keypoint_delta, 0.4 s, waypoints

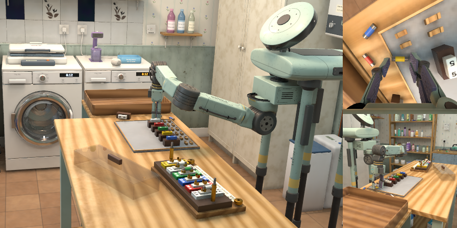R -29 675 2219, 1 100 9, -12 9 -99, 47. Base. Camera 708, 2 28 96, 100 -6 0

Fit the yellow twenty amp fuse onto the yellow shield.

R500500500497502481502498518 B500500500
